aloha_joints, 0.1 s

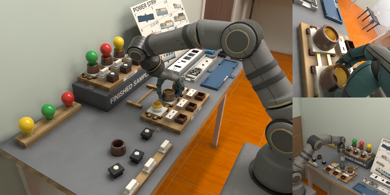R joints 16 35 17 79 -33 96 144, 463 -110 47, 0 0 -100, -74 -68 0, 46, tips 8 9 104, 22 68 106, 5 68 105. Torso joints 411. Base. Camera 92 645 578, 44 -71 -54, -85 -52 0
[0.272, 0.616, 0.298, 1.384, -0.579, 1.684, 2.506, 0.57, 0.008, 0.009, 0.104, 0.022, 0.068, 0.106, 0.005, 0.068, 0.105, 0.411, 0.000, 0.000, 0.000]

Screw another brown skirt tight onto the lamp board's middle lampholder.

[0.270, 0.599, 0.298, 1.364, -0.575, 1.716, 2.489, 0.69, 0.011, 0.005, 0.105, 0.021, 0.073, 0.106, 0.005, 0.074, 0.105, 0.411, 0.000, 0.000, 0.000]
